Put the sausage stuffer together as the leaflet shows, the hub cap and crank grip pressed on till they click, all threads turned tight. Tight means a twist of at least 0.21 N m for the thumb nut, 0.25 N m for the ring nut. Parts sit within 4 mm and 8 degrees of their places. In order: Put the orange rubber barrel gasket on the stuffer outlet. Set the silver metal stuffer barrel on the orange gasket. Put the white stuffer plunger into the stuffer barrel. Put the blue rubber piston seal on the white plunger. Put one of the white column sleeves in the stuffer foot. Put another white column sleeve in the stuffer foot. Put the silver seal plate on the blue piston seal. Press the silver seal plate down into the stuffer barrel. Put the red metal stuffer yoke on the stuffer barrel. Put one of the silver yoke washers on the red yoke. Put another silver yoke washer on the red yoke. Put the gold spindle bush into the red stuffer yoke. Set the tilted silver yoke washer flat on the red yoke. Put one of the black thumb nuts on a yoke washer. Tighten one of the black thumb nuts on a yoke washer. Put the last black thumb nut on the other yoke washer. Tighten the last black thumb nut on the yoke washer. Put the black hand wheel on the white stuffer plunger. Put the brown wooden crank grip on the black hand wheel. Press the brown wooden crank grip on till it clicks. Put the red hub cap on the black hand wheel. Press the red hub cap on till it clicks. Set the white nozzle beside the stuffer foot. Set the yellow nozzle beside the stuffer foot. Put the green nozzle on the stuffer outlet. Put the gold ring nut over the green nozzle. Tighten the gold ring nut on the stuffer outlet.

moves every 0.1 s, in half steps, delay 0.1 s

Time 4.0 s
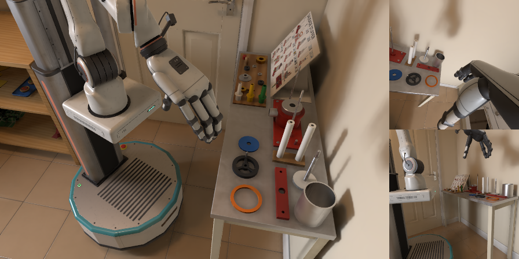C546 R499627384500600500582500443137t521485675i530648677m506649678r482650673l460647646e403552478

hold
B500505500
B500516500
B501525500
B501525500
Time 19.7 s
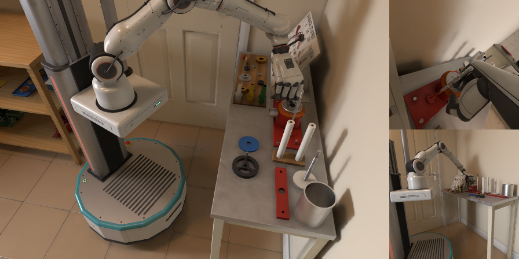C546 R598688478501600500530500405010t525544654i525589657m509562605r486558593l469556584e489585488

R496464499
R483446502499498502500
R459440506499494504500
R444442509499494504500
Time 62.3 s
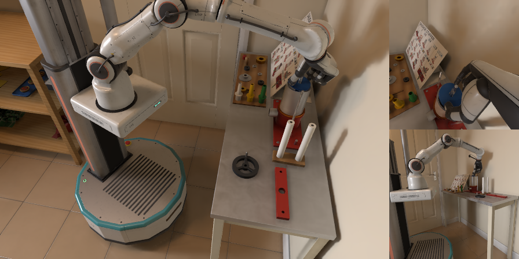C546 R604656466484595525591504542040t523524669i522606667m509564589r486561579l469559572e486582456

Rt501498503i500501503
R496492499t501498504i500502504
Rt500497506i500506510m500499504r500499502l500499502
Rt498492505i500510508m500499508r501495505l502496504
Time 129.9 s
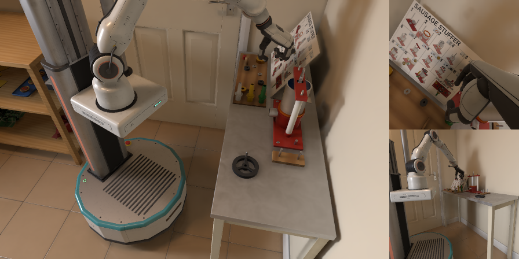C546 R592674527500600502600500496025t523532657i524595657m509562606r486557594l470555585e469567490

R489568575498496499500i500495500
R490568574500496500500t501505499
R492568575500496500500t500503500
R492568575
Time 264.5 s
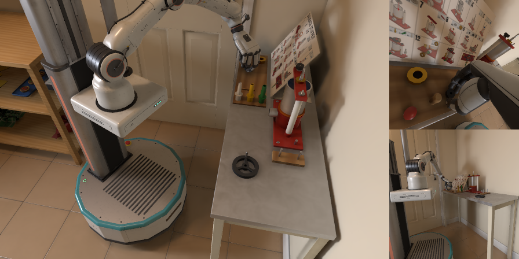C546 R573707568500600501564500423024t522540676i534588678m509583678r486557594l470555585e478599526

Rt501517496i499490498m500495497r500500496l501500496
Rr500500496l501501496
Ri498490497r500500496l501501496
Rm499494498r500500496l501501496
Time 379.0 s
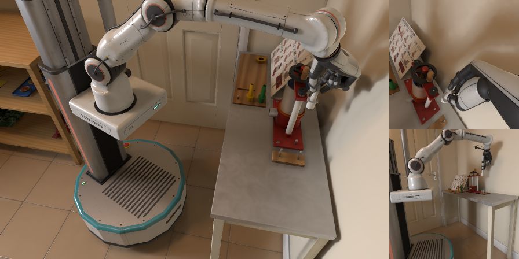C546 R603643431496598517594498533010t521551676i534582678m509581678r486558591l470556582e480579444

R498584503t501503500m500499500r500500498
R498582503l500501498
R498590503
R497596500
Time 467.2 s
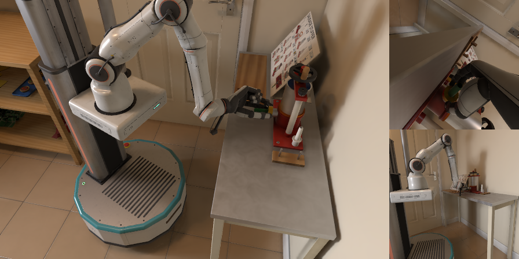C546 R580700472597513479518515597044t521530676i534597678m509594677r486557591l470556582e486581458

Rt503531493i498483496m500486495r500500496l501501496
Rr500501496
Rr500501496l501501497
Rr500501496l500501497
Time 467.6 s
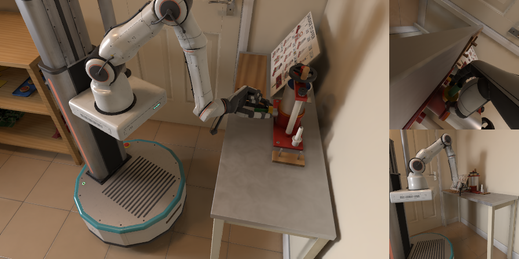C546 R580700472597513479519515597044t521530676i534596678m509594677r486558586l470557578e486581458

R498498499503500500500
R498498499515500497500r500501496l500501497
R498498499529500492500
R497496498537500491500
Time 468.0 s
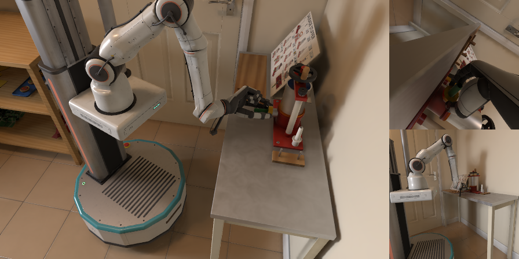C546 R580700472597514480519504598044t518530676i535595678m510595678r486559581l469558574e488584456

R498496496537500491500t507531493m499485495r499502498l500501498
R498496496539500490500t510530492m498484494
R500498497536500490500
R498500499523500493500t513530493i496483495m499487495r500501499
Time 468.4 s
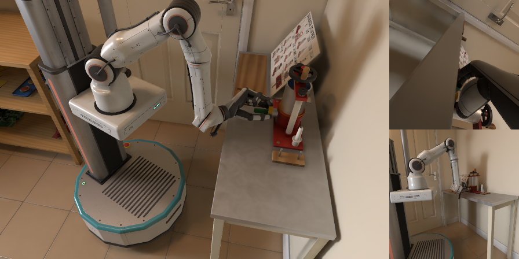C546 R580699471598513484519477595041t514532675i535596678m508592677r485560580l469559572e493592453

hold
Rt516530493i496482495
hold
R498500499506500499500
R498500499515500497500t518530493m500488496
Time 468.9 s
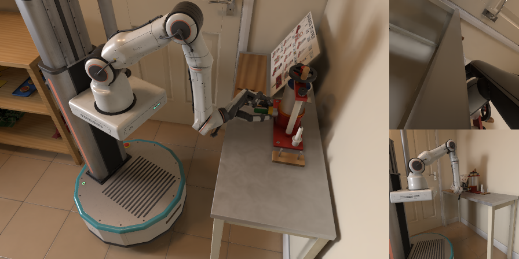C546 R580699471598512484518474595041t514532676i535596678m508592677r486561579l469559572e494594452

R498500499526500493500
R498500499532500492500
R498504499531498494500t519530492i496481494m500490496
R499506502521498496500
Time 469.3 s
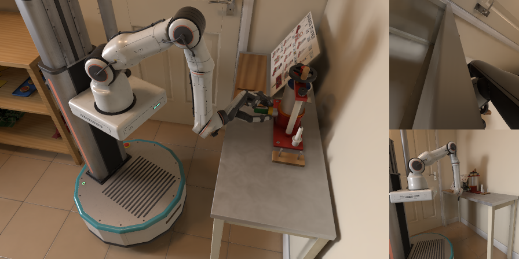C546 R580698471598511486517457589039t515532676i534596678m508590677r486561579l469559572e497600451

Rt508528493i497483495m500491496
hold
hold
Rt509520496i498487497m501493497
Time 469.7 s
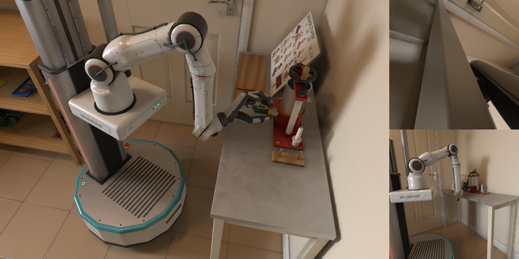C546 R580698470599510487516452586038t513534675i534596678m508590676r486561579l469559572e498601451

Rt503507499i499496499m500497499
Rt501499500i500501500m500501500
Rt501499500i500501500m500501500
Rt502498500i500502500m500502500
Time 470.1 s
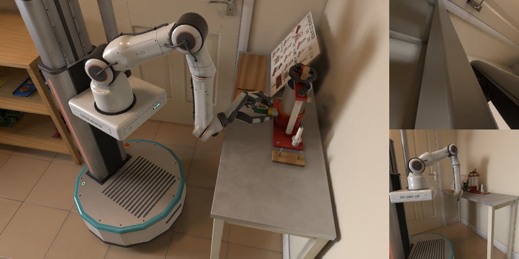C546 R580699471599510487516451586041t511532675i534598678m507591677r486561579l469559572e498601451

R498504503t502499500i500502500m500502500
Rt504496501i500506500m500507500r500499502l500499502
Rt507490501i500510500m501517500l501496504
Rt509490501m501516500r500497508l500499506
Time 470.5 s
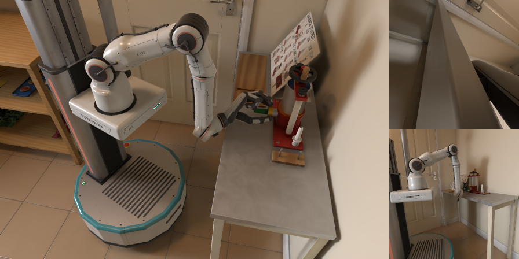C546 R580700471599511487516451586052t514528675i534603678m507598677r486560580l468559573e498602451

Rt506496501i499504500m501508501r500498506l502497506
Rt502502501l501499507
Rr500500503l501499506
Rt500502500r500500503
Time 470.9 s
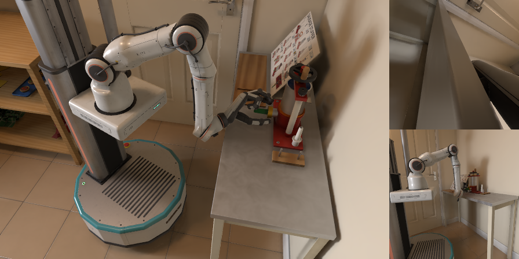C546 R580700471599511488516452586066t521522677i534609678m509610678r486558587l470555581e498602451

Rr500500503
Rr500500503
Rr500500503
hold
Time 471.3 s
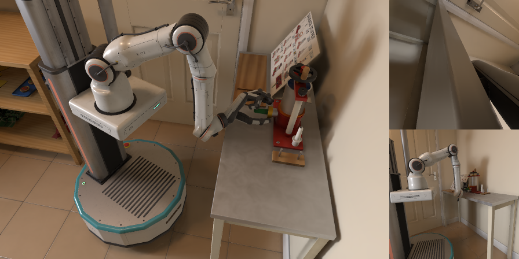C546 R580700471599511488516452586065t521523677i533609678m509610678r486558592l470555584e498602451

R492498501r500499502
R467496507
R440494511
R425494515
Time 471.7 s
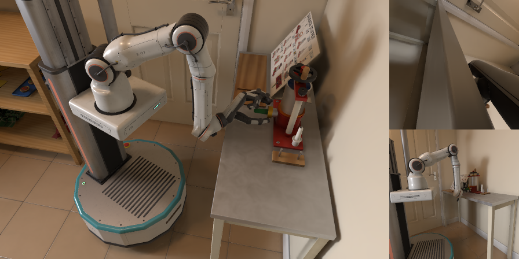C546 R575699472599511488516452586065t521523677i533609678m509610678r486557594l470555584e498601451

R422492515
R440482509l500500501
R464470500
R485450496
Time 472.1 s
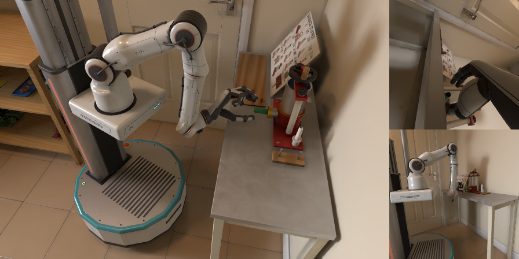C546 R561697475599511487516452586065t521523677i533609678m509610678r486557594l469555585e496597450

R497432495
R500430500
R501442506
R501466506
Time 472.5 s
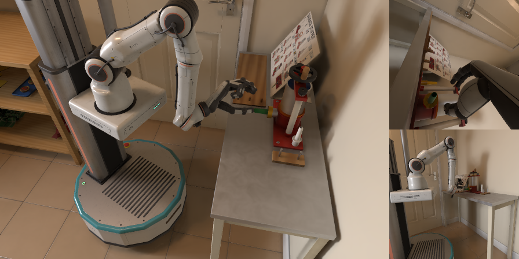C546 R561684475599511488516452586065t521523677i533609678m509610678r486557594l469555585e487584453

R500486503
hold
hold
hold
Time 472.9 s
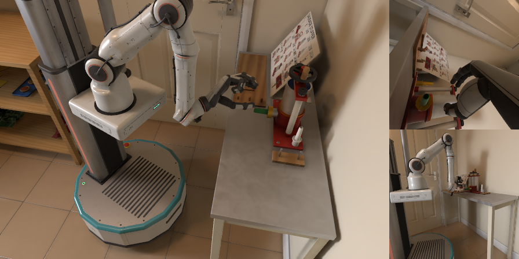C546 R561681475599511487516452586065t521523677i533609678m509610678r486557594l469555585e486583453

hold
hold
hold
hold
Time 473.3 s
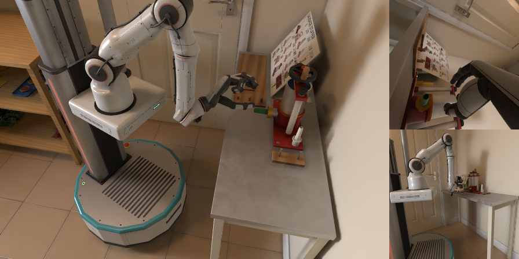C546 R561681475599511488516452586065t521523677i533609678m509610678r486557594l469555585e486583453

hold
hold
hold
hold
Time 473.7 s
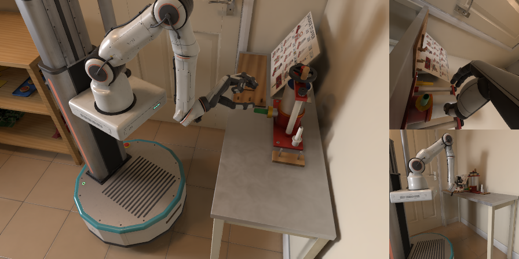C546 R561681475599511488516452586065t521523677i533609678m509610678r486557594l469555585e486583453

done
